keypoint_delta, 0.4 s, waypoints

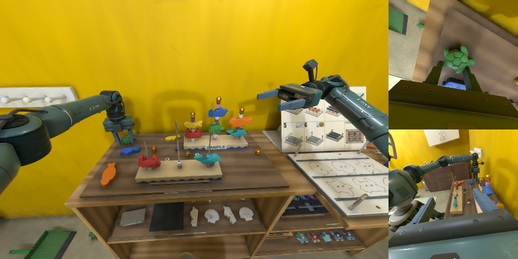R 246 137 404, -97 15 -19, -19 0 98, 91. L -330 369 505, 0 100 0, 97 0 26, 48. Base. Camera 409, 0 52 86, 100 0 0

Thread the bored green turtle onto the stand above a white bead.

R500500500 L504474503484501523517501478 B500500500
